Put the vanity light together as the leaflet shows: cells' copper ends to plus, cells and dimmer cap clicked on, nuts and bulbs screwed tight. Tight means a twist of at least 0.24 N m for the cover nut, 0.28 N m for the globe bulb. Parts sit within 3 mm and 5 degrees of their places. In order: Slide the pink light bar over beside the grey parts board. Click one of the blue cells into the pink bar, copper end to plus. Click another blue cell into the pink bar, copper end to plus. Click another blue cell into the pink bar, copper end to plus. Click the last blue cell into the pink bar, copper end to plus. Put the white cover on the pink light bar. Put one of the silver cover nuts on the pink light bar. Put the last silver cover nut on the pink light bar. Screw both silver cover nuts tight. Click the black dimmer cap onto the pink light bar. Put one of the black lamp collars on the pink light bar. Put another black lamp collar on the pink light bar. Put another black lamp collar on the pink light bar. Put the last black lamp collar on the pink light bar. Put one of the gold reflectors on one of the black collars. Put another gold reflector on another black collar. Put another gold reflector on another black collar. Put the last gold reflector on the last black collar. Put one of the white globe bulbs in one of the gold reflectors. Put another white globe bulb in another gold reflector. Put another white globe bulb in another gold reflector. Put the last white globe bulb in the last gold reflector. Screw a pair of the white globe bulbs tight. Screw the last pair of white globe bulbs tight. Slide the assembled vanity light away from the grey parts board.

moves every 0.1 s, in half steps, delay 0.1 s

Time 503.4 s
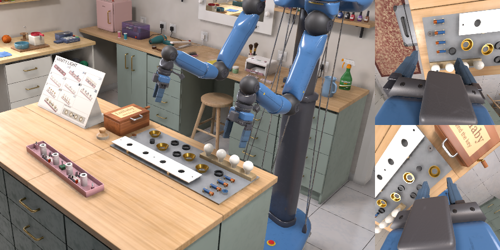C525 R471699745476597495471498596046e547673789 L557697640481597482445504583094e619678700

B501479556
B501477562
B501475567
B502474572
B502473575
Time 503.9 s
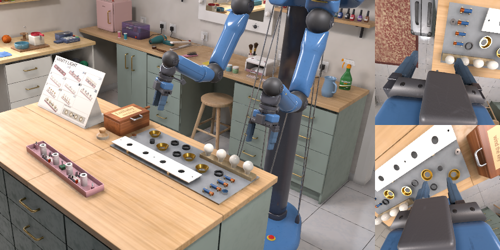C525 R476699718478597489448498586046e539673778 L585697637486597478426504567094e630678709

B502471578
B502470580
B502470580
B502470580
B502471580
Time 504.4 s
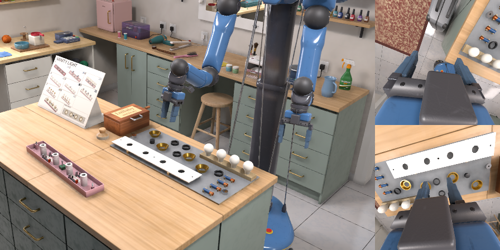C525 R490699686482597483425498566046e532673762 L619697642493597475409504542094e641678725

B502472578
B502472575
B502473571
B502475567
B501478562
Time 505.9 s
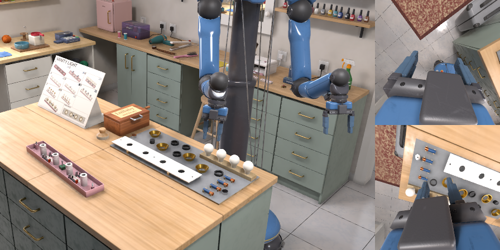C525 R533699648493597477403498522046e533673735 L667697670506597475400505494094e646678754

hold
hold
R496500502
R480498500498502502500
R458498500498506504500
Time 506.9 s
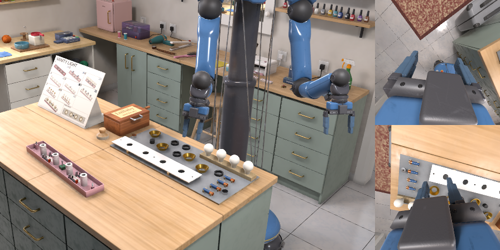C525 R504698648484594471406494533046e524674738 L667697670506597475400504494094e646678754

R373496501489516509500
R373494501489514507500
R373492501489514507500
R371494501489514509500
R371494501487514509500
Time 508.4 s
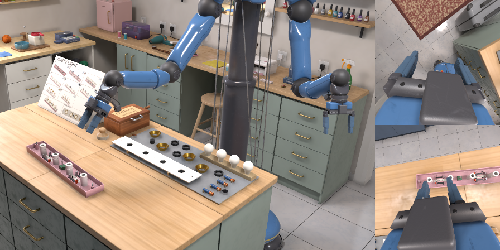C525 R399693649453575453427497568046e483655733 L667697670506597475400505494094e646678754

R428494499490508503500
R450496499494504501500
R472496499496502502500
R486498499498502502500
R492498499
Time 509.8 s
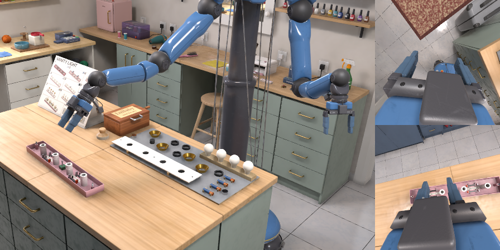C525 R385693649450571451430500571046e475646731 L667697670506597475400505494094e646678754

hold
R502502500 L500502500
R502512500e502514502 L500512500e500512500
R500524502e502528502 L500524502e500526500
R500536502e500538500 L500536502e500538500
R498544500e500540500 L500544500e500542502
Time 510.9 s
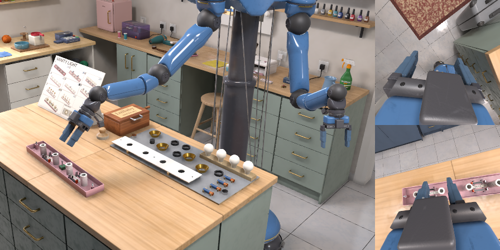C525 R386711649450571451430500571046e475663731 L667716670506597475400505494094e646695755

R500540500e500544500 L500540500e500542500
R500540500e500544502 L500540500e500542500
R500542502e500544502 L500542500e500542500
R500540502e500542502 L502540500e500542500
R500540500e500542500 L502538502e500540500
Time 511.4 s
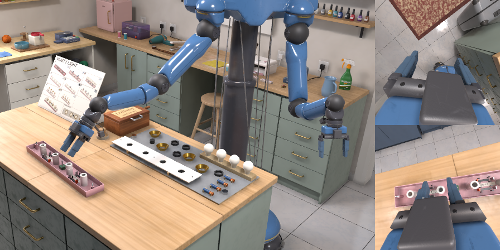C525 R385723649450571451430500571046e475675731 L667728670506597475400505494094e646707754

R500538500e500542500 L500538502e500540500
R500534500e502544500 L500536500e500540498
R500524500e502540502 L500524500e501534494
R500510500 L500510500
hold
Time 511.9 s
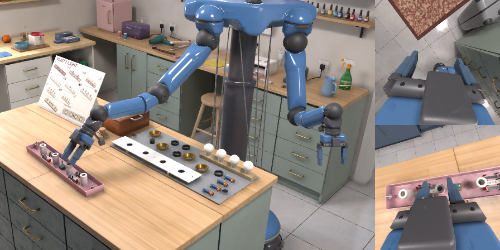C525 R386731649450571451430500571046e475685731 L667735670506597475400505494094e646716754

hold
hold
hold
R502512504 L500500500
R501524506498502500500
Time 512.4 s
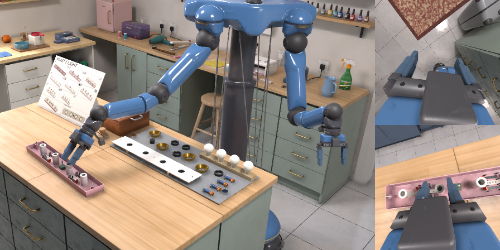C525 R386731649450571451430500571046e475684731 L667735670506597475400505494094e646716754

R499532506
R500530502
R500522500
R500516500
R500508500
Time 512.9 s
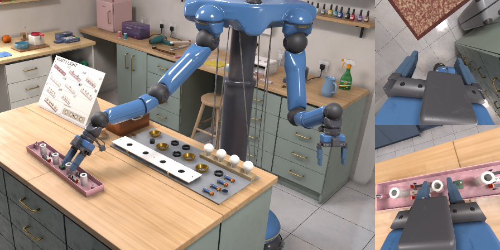C525 R385738650449570450430501572046e475684731 L667735670506597475400505494094e646716754

hold
hold
R500500500500500500474
hold
hold
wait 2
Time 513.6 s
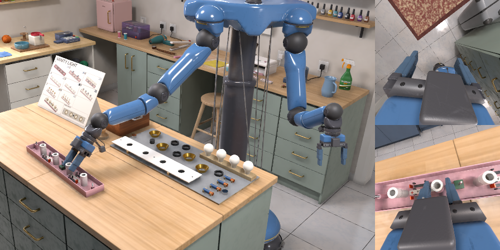C525 R385739650449571450430500572028e474684731 L667735670506597475400505494094e646716754

hold
R500496502
R502488500
R508480501
R522478500
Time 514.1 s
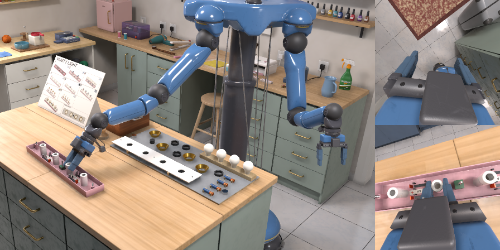C525 R386739650450571451430501572028e475685731 L666735670506597475400505494094e646716754

R540478500
R558484502500500504500
R572482503
R580484502502498504500
R580486500
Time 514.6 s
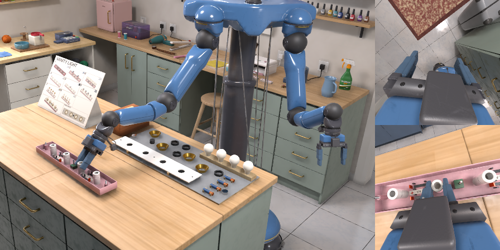C525 R402737650451571450430502571028e487699736 L667735670506597475400505494094e646716754

R580490500502498504500
R580490500
R582490503499498506500
R582488503499498506500
R582490501502498504500
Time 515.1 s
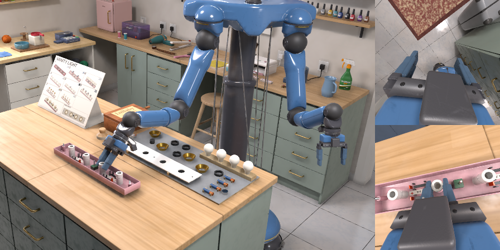C525 R424737650452571449429502570028e501709742 L666735670506597475400505494094e646716754

R580490500502498504500
R580490500
R580490500500496504500
R582490501
R582490503
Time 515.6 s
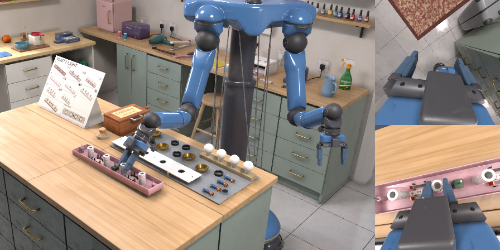C525 R447737649453571448427502569028e512715748 L667735670506597475400505494094e646716754

R578490502502498504500
R574492502
R562492500
R548494501
R528500503
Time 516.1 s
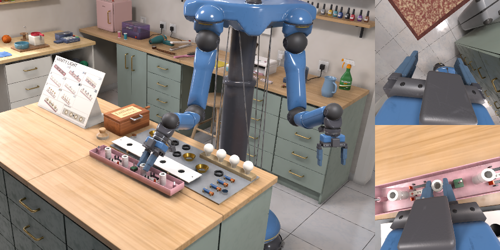C525 R465737649453571448427502568028e520717752 L667735670506597475400505494094e646716754

R514504503502498504500
R506504503
R504502500
R502496500498500502500
R502494502
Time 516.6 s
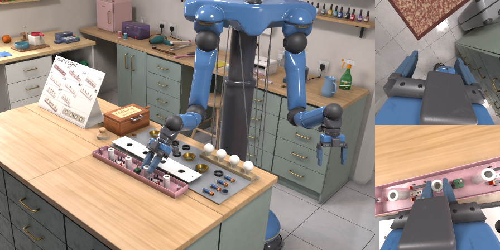C525 R466739649452571448427500568028e521718753 L667735670506597475400505494094e646716754

hold
hold
R500500500498500502518
hold
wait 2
R502502502
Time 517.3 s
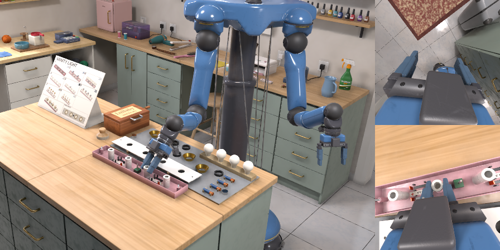C525 R466738649452570448427500568042e521718753 L667735670506597475400505494094e646716754

hold
R500490502
R500468502
R506452499500502496500
R521450496499508488500
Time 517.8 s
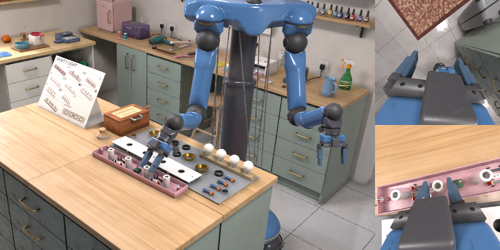C525 R467734649452570448427500568046e520717751 L667735670506597475400505494094e646716754

R543462488498520478482
R571480479498534464500
R589494473497544455500
R597502472499550454500
R597508474501552456500
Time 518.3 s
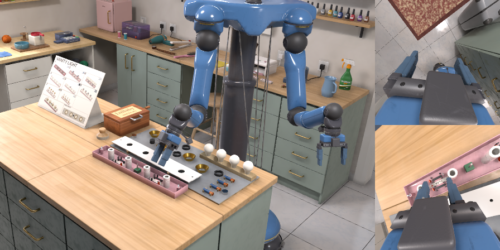C525 R484728645462582458452521585041e522712738 L667735670506597475400505494094e646716754

R597512474502554458500
R595514476504554458500
R595516476506556460500
R597518476510558465500
R597518474511558467500
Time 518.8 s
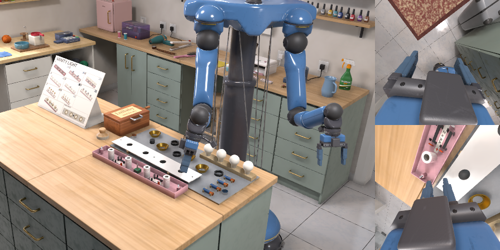C525 R511732637479595478511525596028e528703723 L667735670506597475400505494094e646716754

R593518474513558471500
R591520477515556473500
R578520482512548479500
R556516486510536485500
R533510491507524491500
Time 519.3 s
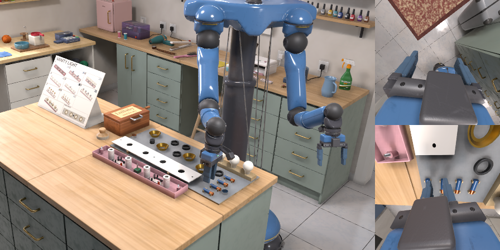C525 R534738631496600497560505580028e534691711 L667735670506597475400505494094e646716754

R519506496503512494500
R510504497500506498500
R504504498
hold
R500500500
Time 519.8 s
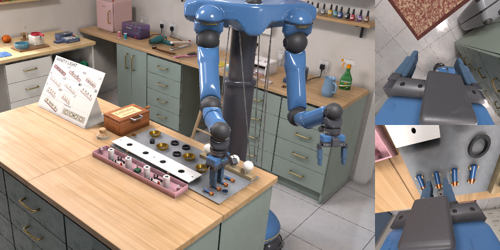C525 R538739630500600500568501574028e534689710 L667735670506597475400505494094e646716754

hold
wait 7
R498510502
R500522502500500498500
R500524502
R500516500
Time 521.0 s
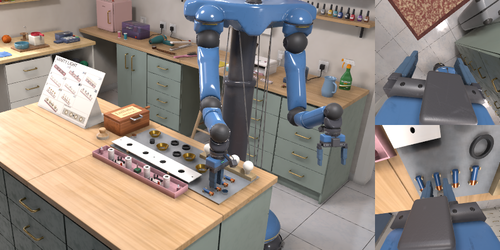C525 R538742630500600500568500574028e534689710 L667735670506597475400505494094e646716754

R500508500
hold
hold
R500498500500500500472
hold
hold
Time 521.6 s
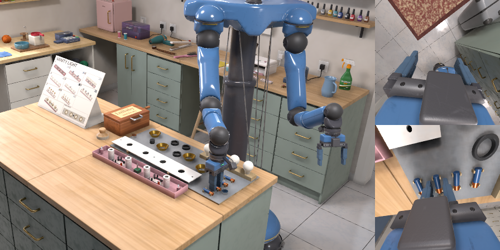C525 R538744630500600500568500574028e534689710 L667735670506597475400505494094e646716754

R500500502
hold
hold
R500496500
R500476500
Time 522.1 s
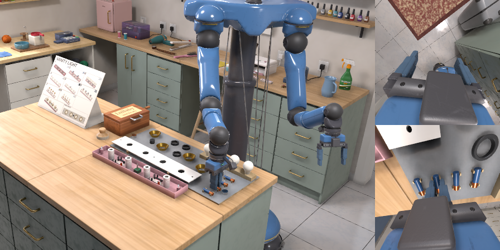C525 R538744630500600500568500574013e534690710 L667735670506597475400505494094e646716754

R494456501
R469448505
R441450508
R418460512502498500500
R404472512
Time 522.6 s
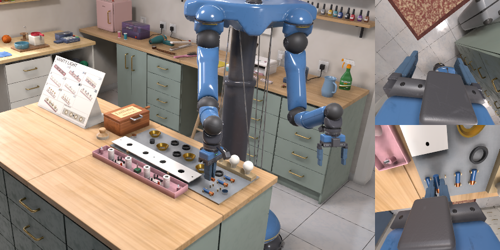C525 R527732632500600500567500574013e529690710 L667735670506597475400504494094e646716754

R398480514500498500500
R398484514500496500500
R400490516
R398494516500498502500
R398500516
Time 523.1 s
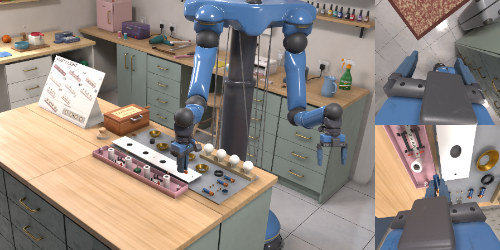C525 R498728636500600500565500576013e515689711 L667735670506597475400504494094e646716754

R400506514500498500500
R406518512
R418528512500498500500
R449536507
R481540504
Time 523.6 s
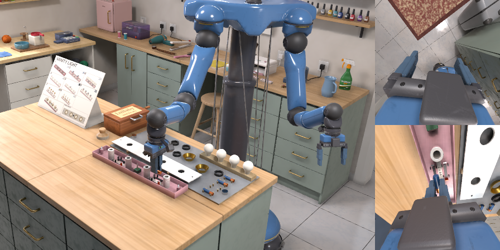C525 R476734639501600500564499577013e504686712 L667735670506597475400505494094e646716754

R498530502
R500518500
R500508500
R500504500
hold
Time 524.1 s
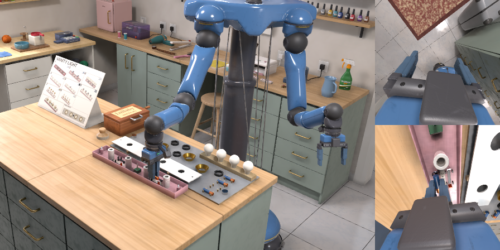C525 R475739639500600500564500577013e504687713 L667735670506597475400505494094e646716754

hold
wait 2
R500506500
R500512500500498500500
R500514500
R500514500
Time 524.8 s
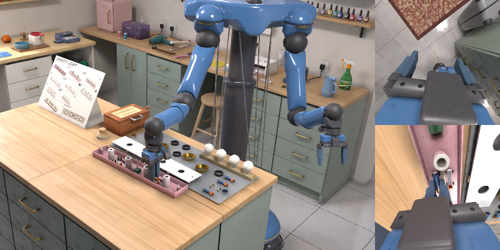C525 R475741638500600500563500578013e504687713 L667735670506597475400505494094e646716754

R500516502
R500518500
R500518500
R500518502
R500520502
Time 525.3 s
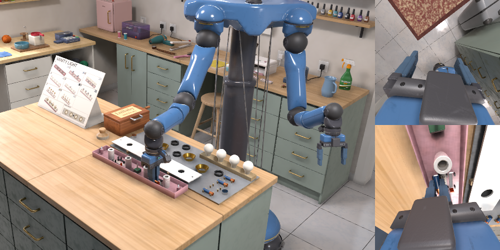C525 R475744638500600500563500578013e504687713 L667735671506596474400504494094e646716754

hold
R500510502
R500502502
R500500502
hold
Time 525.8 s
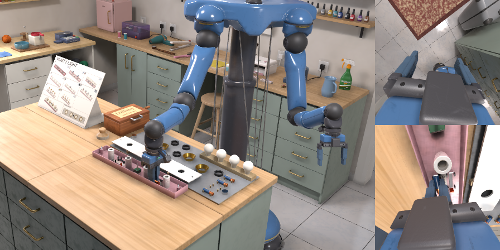C525 R475744639500600500563500578013e504687713 L667735670506597475400505494094e646716754

hold
R500500502500500500510
R500500500500500500508
hold
hold
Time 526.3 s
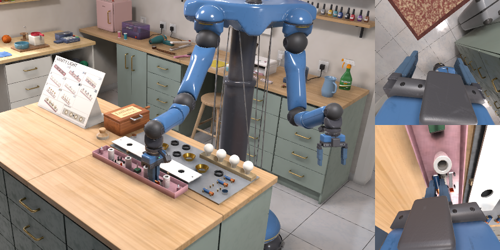C525 R475744639500600500563500578013e504687713 L667735670506597475400505494094e646716754

hold
hold
R500494500
R500476502
R502456500
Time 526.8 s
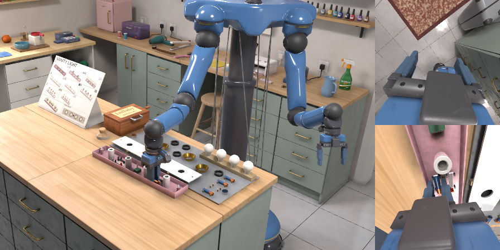C525 R475743639500600500563500578021e504687713 L667735670506597475400505494094e646716754

R504440498
R515436495500502500507
R541450488
R568472481
R585490475502502500500
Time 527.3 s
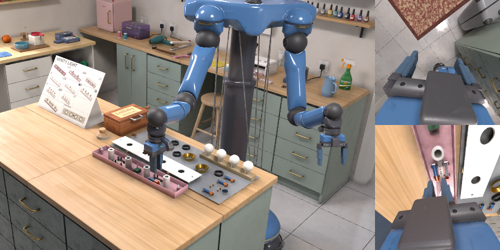C525 R482729637500600500564500577021e508686711 L667735671506597475400505494094e646716754

R591502471
R593508472500502500500
R593514472
R591518473498504500500
R589522473
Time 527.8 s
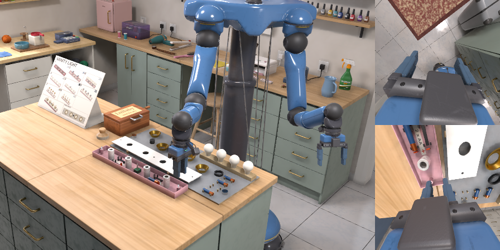C525 R507731629500600500565500576028e520684706 L667735670506597475400505494094e646716754

R587524473500502500500
R581524474500502500500
R564522483
R543516488
R523510492
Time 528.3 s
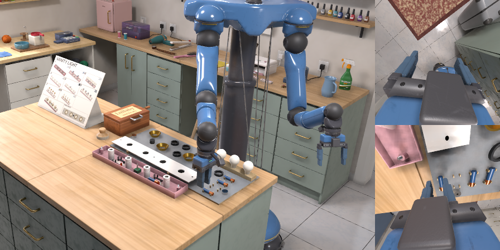C525 R528737623499600500567500574028e530679702 L667735670506597475400505494094e646716754

R512506497
R504504498
R502504498
R500500500500502500500
hold
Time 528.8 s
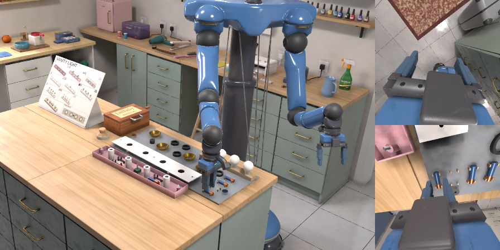C525 R531739621500600500567500574028e531678702 L667735670506597475400505494094e646716754

hold
hold
hold
R500512500
R500524500
R500524500
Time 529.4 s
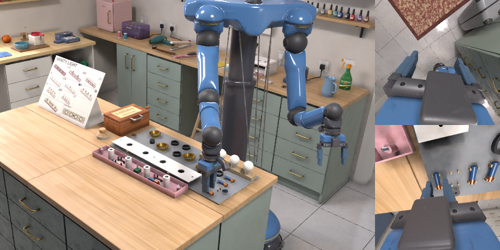C525 R530742622500600500568500574028e531677701 L667735670506597475400505494094e646716754

R500516500
R500508500
hold
hold
R500500502500500500472
hold
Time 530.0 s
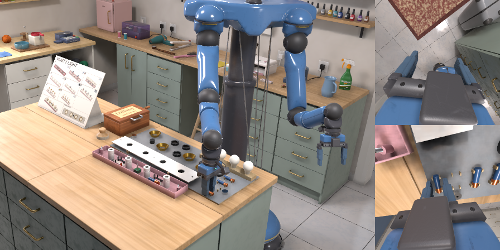C525 R530744622500600500568500574028e531677701 L667735670506597475400505494094e646716754

R500500500
hold
hold
hold
R500494500
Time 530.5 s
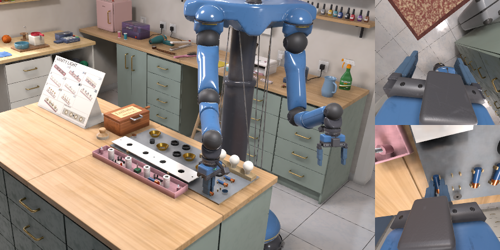C525 R530744622500600500568500574013e531677701 L667735670506597475400505494094e646716754

R500474502
R494454503
R470446515
R443448528500498498500
R422460538
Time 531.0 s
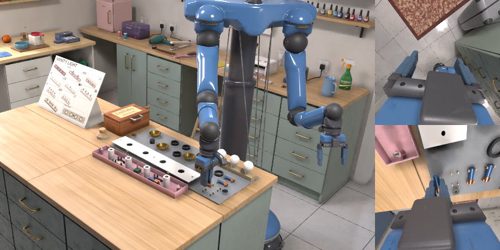C525 R524733625500600500567500574013e527682704 L667735670506597475400504494094e646716754

R409470543500498500500
R405480546500496500500
R403488546502496500500
R403494546
R405502546502496502500
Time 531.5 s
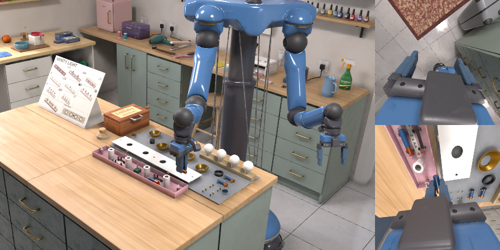C525 R498728637501600500565500576013e515690712 L667735670506597475400504494094e646716754

R409514543500496502500
R419528540500498500500
R449538525
R479544510
R496532502
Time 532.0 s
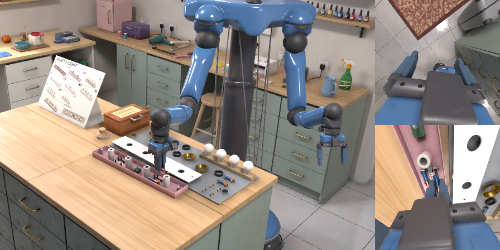C525 R481736645500600500564500577013e508695718 L667735671506597475400505494094e646716754

R500518500
R502510500
hold
R500502502
hold
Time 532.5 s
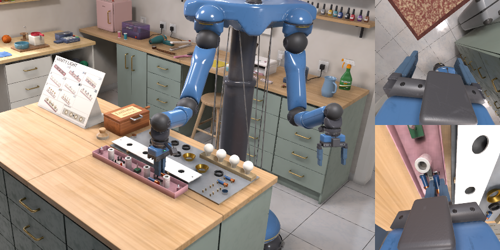C525 R481739645500600500564500577013e508695719 L667735670506597475400505494094e646716754

R500500500
hold
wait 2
R500506500
R500512500500498500500
R500514500
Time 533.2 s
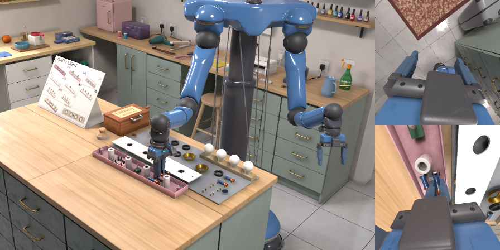C525 R481741645500600500563500577013e508695719 L667735670506597475400505494094e646716754

R500514500
R500516500
R500518500
R500516500
R500518500
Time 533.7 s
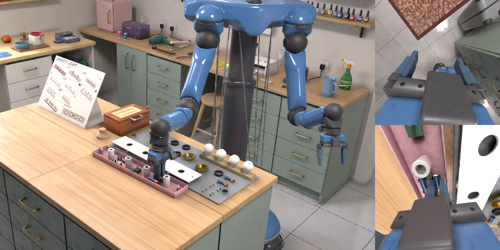C525 R481744645500600500563500578013e508696719 L667735671506597474400504494094e646716754

hold
hold
R500510500
R500500500
R500498500
